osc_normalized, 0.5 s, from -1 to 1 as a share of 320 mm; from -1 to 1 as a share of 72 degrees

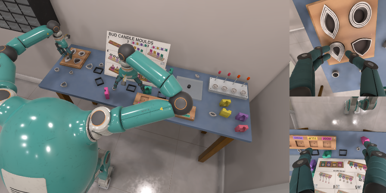R 332 -280 211, 0 0 -100, 0 100 0, 126, tips 0 -75 146, 12 74 147, -12 74 147. L 630 264 51, 1 -1 -100, -33 -94 0, 38, tips 0 28 146, 12 -27 147, -12 -26 146. Base. Camera -185 -442 929, 55 8 -83, 19 -98 3

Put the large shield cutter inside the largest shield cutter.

[0.000, 0.000, 0.000, 0.000, 0.000, 0.000, -1.00, 0.000, 0.000, 0.000, 0.000, 0.000, 0.000, 0.000, 0.000, 0.000, -0.035, -0.181, 0.034, 0.007, 0.000, -0.340, 0.07, 0.000, 0.007, 0.000, 0.000, -0.004, 0.000, 0.000, -0.004, 0.000, 0.000, 0.000, 0.000]
